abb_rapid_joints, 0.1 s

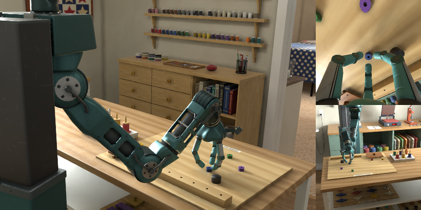R joints 40 35 102 23 -102 156, 481 -278 877, 0 0 -100, -100 7 0, 30, tips 0 -24 152, 20 12 152, -20 12 152. Torso joints 566. Base. Camera -633 -582 1404, 88 39 -27, 42 -91 2
MoveAbsJ [39.6,35.0,102.0,22.5,-101.8,155.8], vmax, fine, tool0;
g_MoveTo 30.5;
Set_thumb [0.0,-23.6,152.5];
Set_index [20.3,11.7,152.0];
Set_middle [-20.4,11.8,152.3];
Set_torso [565.9];
Set_base [0.0,0.0,0.0];

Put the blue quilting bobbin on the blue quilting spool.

MoveAbsJ [39.6,33.8,101.3,22.4,-100.1,155.1], vmax, fine, tool0;
Set_thumb [0.0,-23.5,152.4];
Set_index [20.5,11.7,151.9];
Set_middle [-20.6,11.7,152.3];
Set_base [-0.1,0.0,0.0];
